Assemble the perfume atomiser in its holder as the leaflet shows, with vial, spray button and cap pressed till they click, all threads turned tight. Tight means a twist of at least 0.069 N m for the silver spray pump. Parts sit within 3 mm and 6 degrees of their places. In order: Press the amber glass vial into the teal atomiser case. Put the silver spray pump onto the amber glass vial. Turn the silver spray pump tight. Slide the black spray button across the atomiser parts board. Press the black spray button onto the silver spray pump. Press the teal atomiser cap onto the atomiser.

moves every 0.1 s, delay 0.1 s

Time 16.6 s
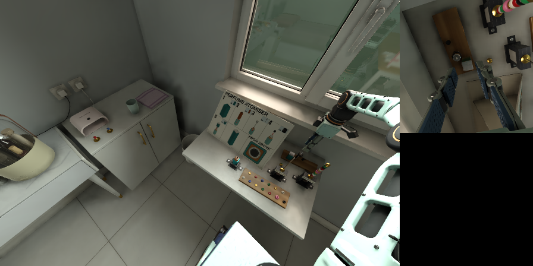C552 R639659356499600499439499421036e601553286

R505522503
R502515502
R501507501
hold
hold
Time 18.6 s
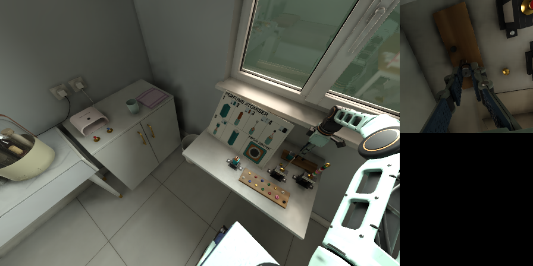C552 R642676358500600500439500421017e603566290

hold
R500497500
R500494500
R500490500
R500487500
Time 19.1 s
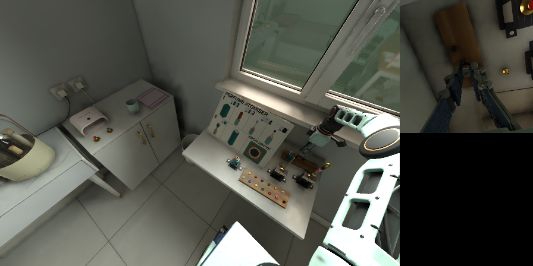C552 R642675358500600500439500421017e603565290

R500483500
R500480499
R500478500
R500479500
R500482500
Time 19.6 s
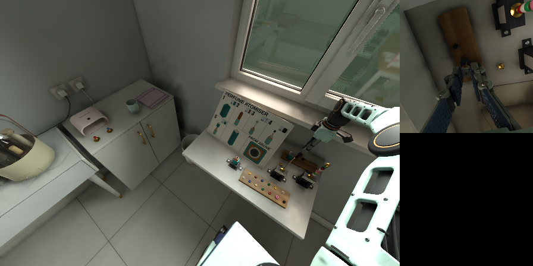C552 R642666358500600500439500421017e602560288

R500488500
R500494500
hold
hold
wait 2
R498496499500499500500
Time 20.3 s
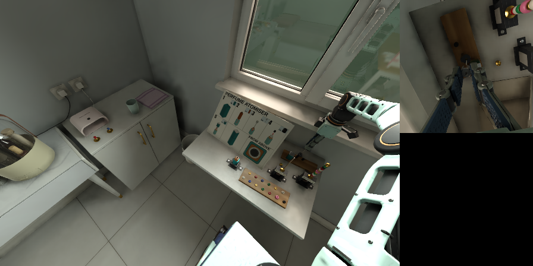C552 R642660358500600500439500421017e601557287

R495490498500497500500
R487485495500492500500
R478482491500486500500
R467480488500479500500
R459480487500473501500
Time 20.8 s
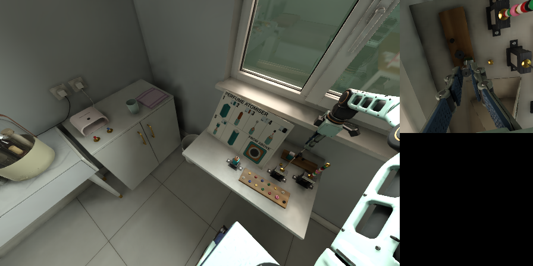C552 R637654355500600500449500414017e599548284

R455483487499469501500
R455487488499467501500
R456490491499467501500
R457491493499467500500
R457493495499467500500
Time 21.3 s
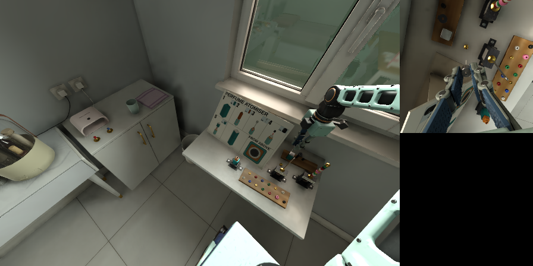C552 R613646349500600500505500400017e593531275

R457495497500467501500
R459498499500468501500
R458499500499467501500
R457500501499467501500
R457501502500468500500
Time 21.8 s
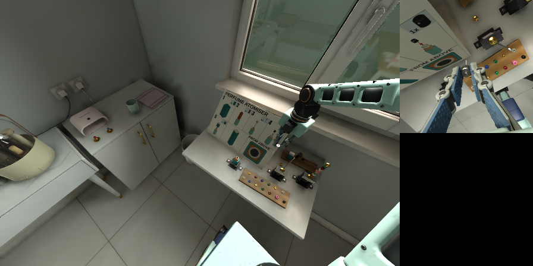C552 R589643348500600500563500423017e588526273

R455502502500468500500
R453503502500467501500
R451507502500468501500
R453510503500471501500
R461514503500477500500
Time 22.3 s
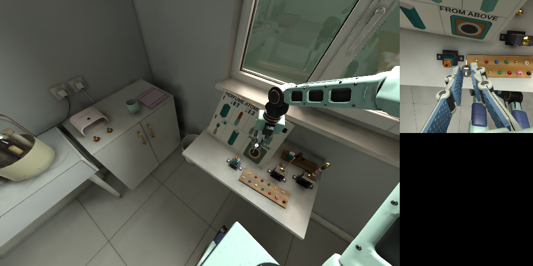C552 R564645349500600500597500475017e584527278

R471517502500483500500
R483516501500490501500
R493512500501495501500
R499506500
hold
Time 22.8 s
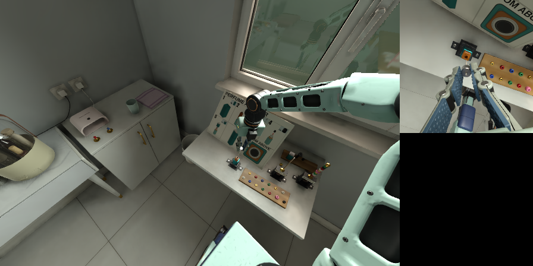C552 R550653349500600500600500503017e581532285

hold
R500504500
R500507501
R500510501
R500510500
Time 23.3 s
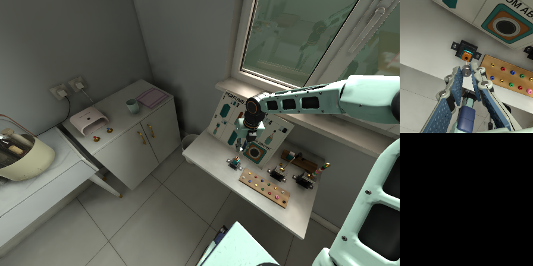C552 R550655350500600500600500503017e581532285

R500510500
R500511500
R500516500
R500520500
R501520501
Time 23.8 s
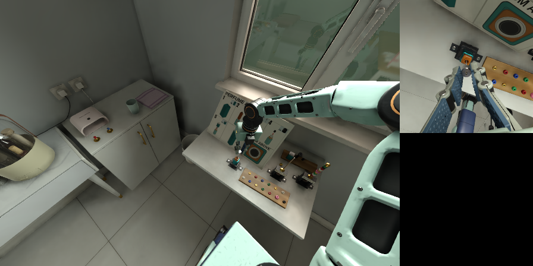C552 R550661350500600500600500503017e582536289

R501518500
R500516500
R500514500
R500510500
R500506500
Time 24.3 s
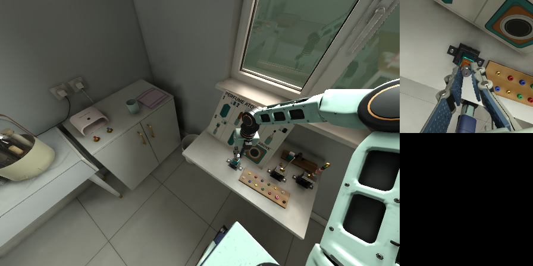C552 R550672350500600500600500503017e582542293

R500505500
R500506500
hold
hold
hold
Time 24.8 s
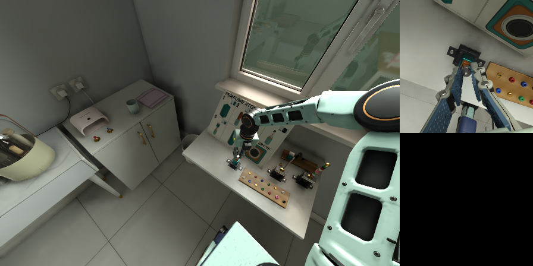C551 R550672350499600501600501503017e582542294

R501505500
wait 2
R500504500
hold
R499504500
R499504499
R500504498
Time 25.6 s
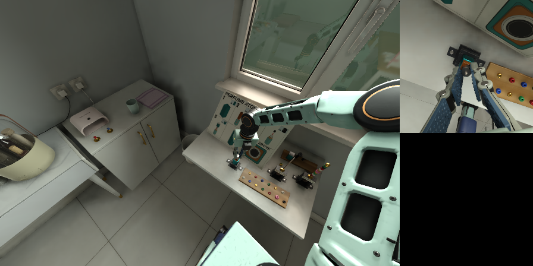C551 R550672350500600500600500503017e581542294

hold
R501505498
hold
R501505499
hold
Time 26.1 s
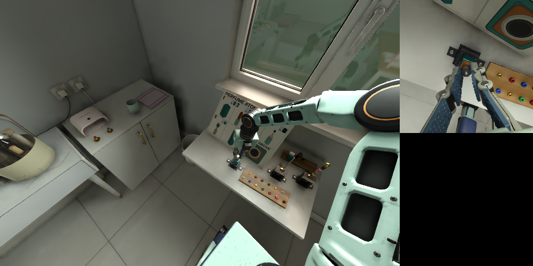C551 R550672350499600501600501503017e582542293

R500505499
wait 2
R501505500
R502505500
R501504501
R500504501
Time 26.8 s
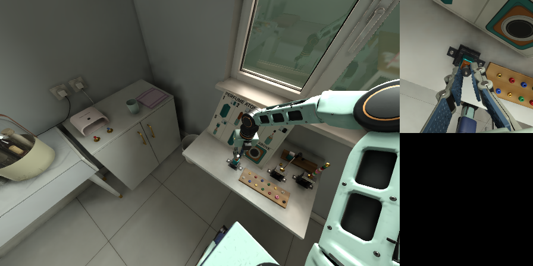C551 R550672350499600501600501503017e582542294

R499504500
R498504499
hold
R499504498
R500505497
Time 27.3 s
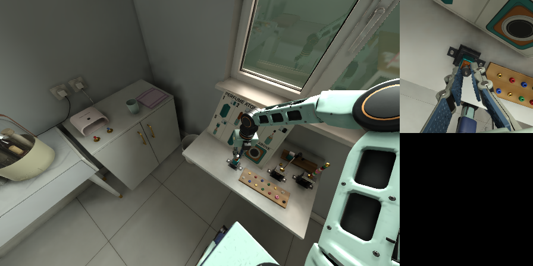C551 R550672350500600501600500503017e581542294

R501505497499500500500
R502504498
R502505498
R501505499
hold
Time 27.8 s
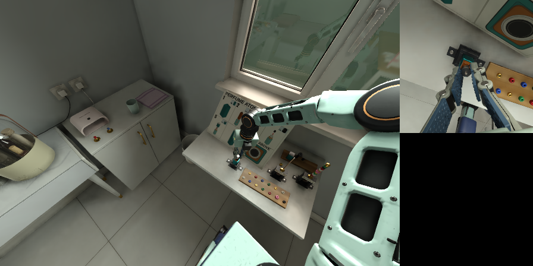C551 R550672350500600501600500503017e582542294

R500505499
hold
hold
R500501499
R500498499500500500500
R501497498503500500500
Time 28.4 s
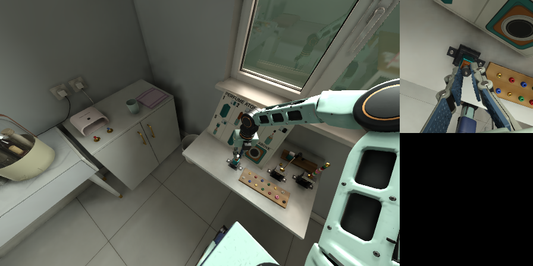C552 R550672350500600500600500503017e581542293

R500497498506500500500
R500499498507500500500
R499500498507500500500
hold
hold
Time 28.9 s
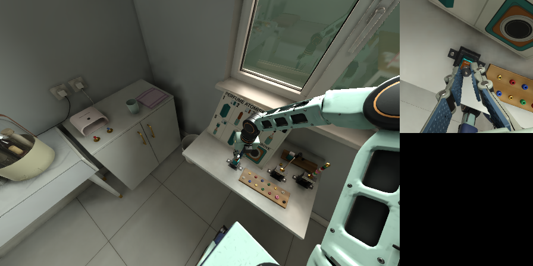C552 R550671349500599511600500503017e579536290

hold
hold
R500501500
R500503501
R500505501
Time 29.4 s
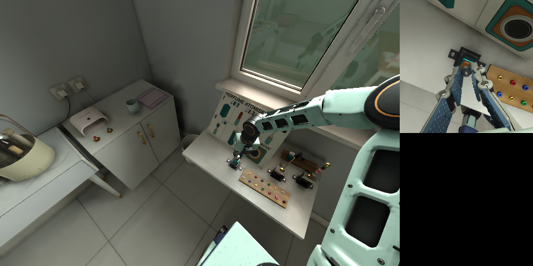C552 R550672349500599511600500503017e579536290

R500505500
R500504500
hold
hold
R500500500500500500513
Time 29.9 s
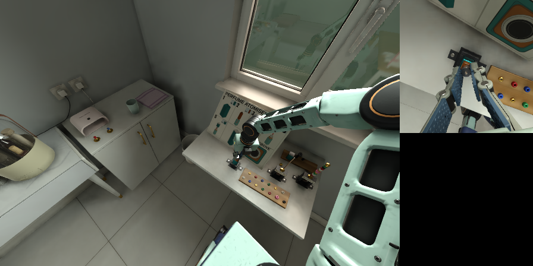C552 R550673349500599511600500503017e579537291

R500500500499500500500
R500500501494500500500
R500500503489500500500
R500500502491500500500
hold
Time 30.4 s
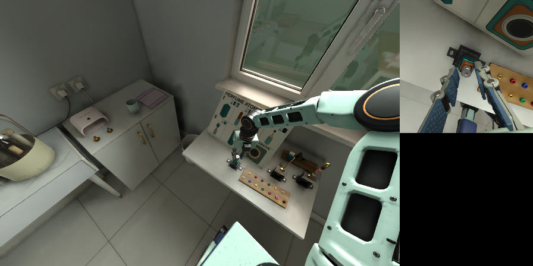C552 R550673350500600500600500503030e581543293

hold
R500500500501500500470
hold
hold
hold
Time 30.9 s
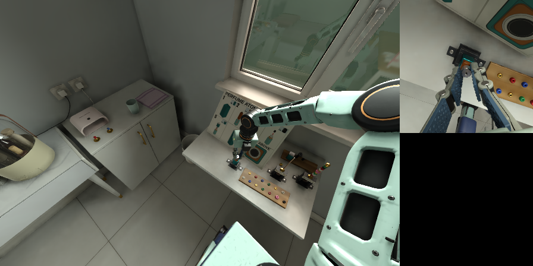C552 R550673350500600500600500503017e581543294

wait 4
R500501500
hold
hold
R500501500500514500500
R500501500500530500500
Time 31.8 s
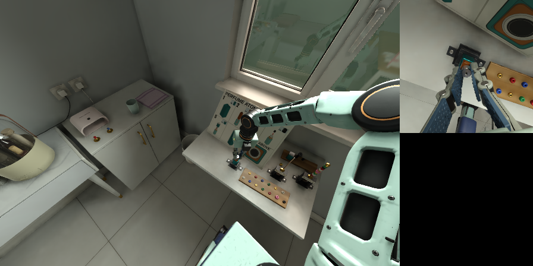C552 R550673350500600500600500495017e580542294

R500501500500542500500
R499501500500548500500
R499501501500551500500
R499501501500552500500
R500501501500552500500
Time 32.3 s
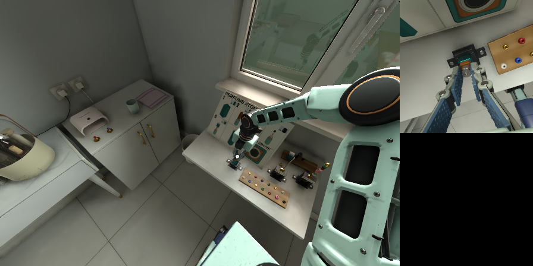C551 R550673350500600500566500425017e574539295

R500501501500551500500
R499501501500552500500
R499500501500552500500
R499500501500552500500
R499500501500551500500
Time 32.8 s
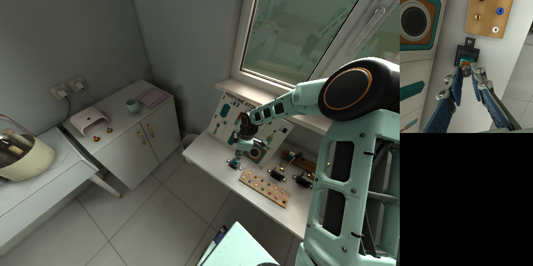C552 R550674350500600500474500403017e563535296

R499500500500552500500
R499500500500552500500
R500500500500552500500
R500500500500552500500
R499500500500552501500e478499502
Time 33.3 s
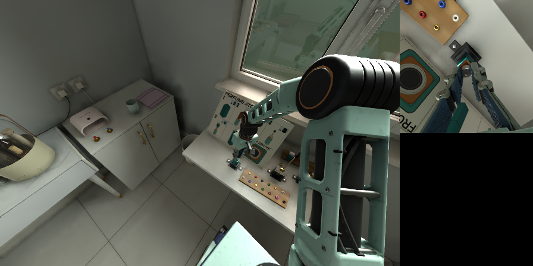C552 R550674350500600500405500469017e552533297

R499500500500552501500
R499500500500552500500
R499500500500551500500
R499500500500552501500
R499500501500551501500
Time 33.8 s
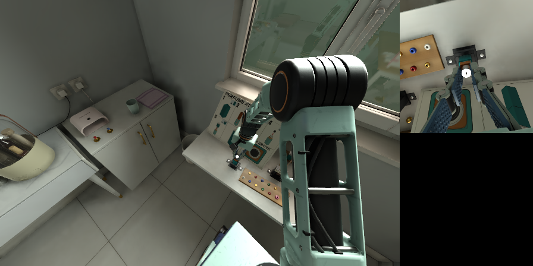C552 R550674350501600500422501563017e541533297

R498500501500552501500
R498500501500552500500
R499501500501552500500
R499501500501551501500
R499501500501552501500
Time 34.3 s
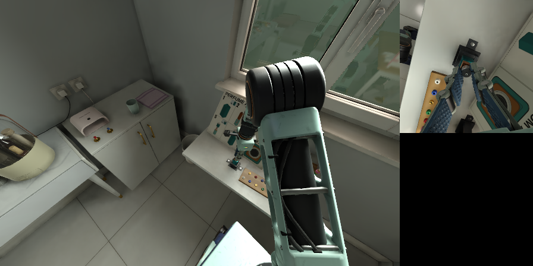C552 R550674350500600500510500600017e530535298

R499501501500551500500
R499501500499552500500
R499500500499551501500
R499501500500552501500
R499501500500550500500
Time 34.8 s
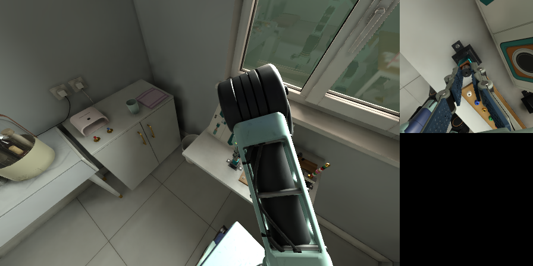C552 R550674350500600500588500547017e520539298

R498501500499545501500
R498501500499535501513e486510500
R498500500500520501500
hold
hold
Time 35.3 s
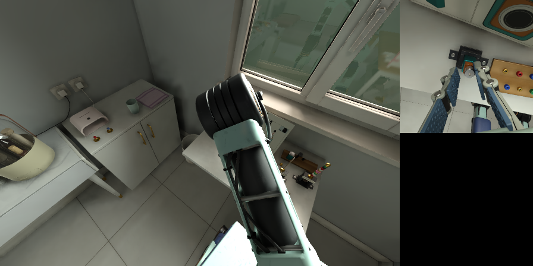C552 R550673350500600501599500486030e512543298

R501500499499497500500
R500500499499485500500
R500500500500471500500
R501500500500460500500
R501500500500452500500
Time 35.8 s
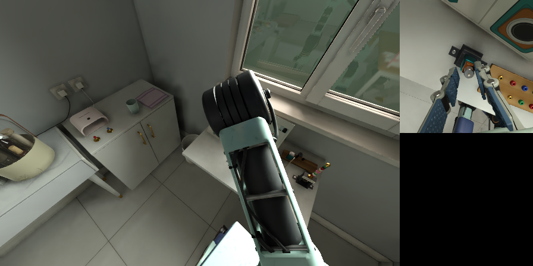C552 R550674350500600500599500516030e515541298

R500500500501448500500
R500500500501448500500
R500499500500448500500
R500500500500448500500
R501500500500448500500
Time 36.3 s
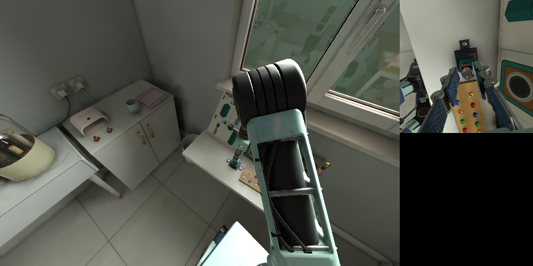C552 R550674350500600500532500595030e527536298

R501500499500449500500
R501499500500448500500
R500500500500449500500
R500500500500448500500
R500500500500448500500
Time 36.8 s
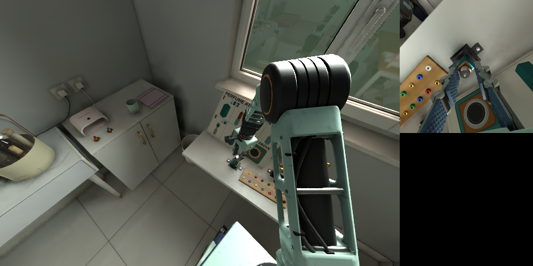C552 R550674350500600500447500585030e536534298

R500500500500448500500
R500500500500449500500
R501500500500449500500
R501500499500448500500e517499499
R500500499500449500500
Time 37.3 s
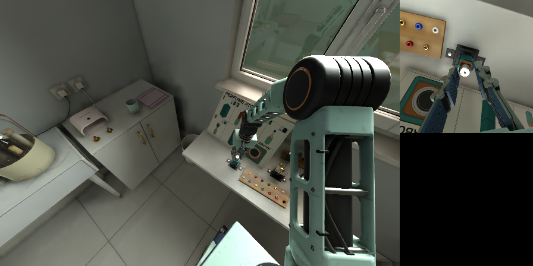C552 R550674350500600500400500502030e547533297

R500500500500448500500
R500500500500448500500
R500500500500448500500
R500500500500449500500
R501501500500449500500
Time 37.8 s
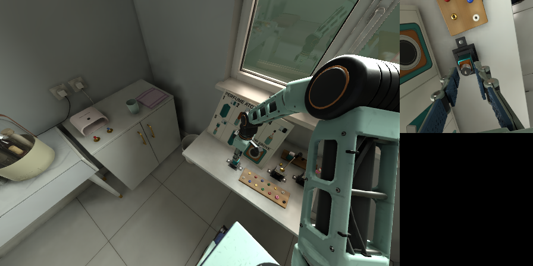C552 R550674350500600500443500418030e557534296

R501501500500448500500
R500500499499448500500
R500500500499448500500
R500500500500449500500
R500501500500449500500
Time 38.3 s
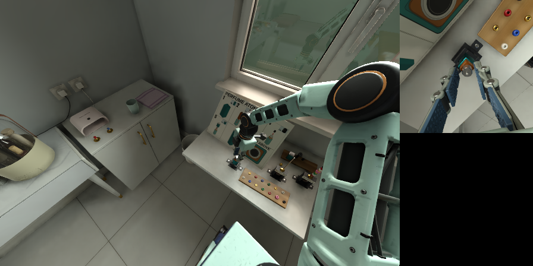C552 R550674350500600500547500412030e570537295

R500500500500448500500
R500500500500448501500
R500500499500449501500
R500501499500455500500
R500501500500466500500
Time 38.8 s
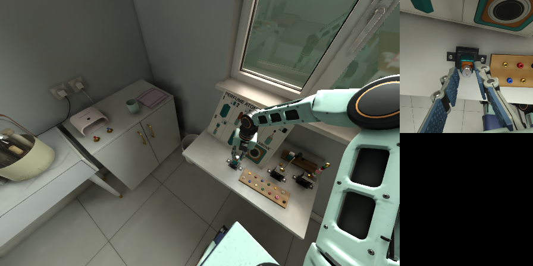C552 R550674350500600500599500486030e580542294

R500500500500481500500
R501500500500494500500
hold
R500500500500500500470
hold
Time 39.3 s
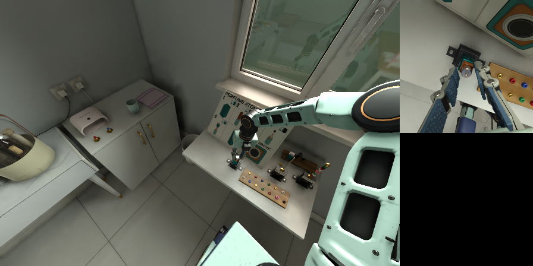C552 R550674350500600500600500504029e582543294

hold
hold
hold
hold
hold
